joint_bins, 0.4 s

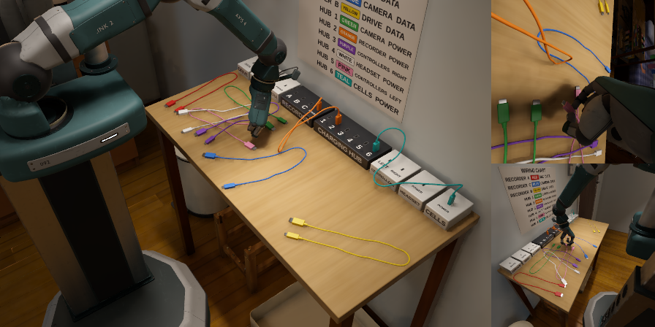R joints -90 67 75 59 123, 42 523 35, -50 3 -86, 66 -63 -41, 2, tips 17 34 106, 18 58 108, 6 45 63. Torso joints 699. Base. Camera 960 -44 897, -63 37 -68, 54 84 -5

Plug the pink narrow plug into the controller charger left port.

132 115 149 96 71 0 128 128 128 128 128 128 128 128 128 128 128 128 128
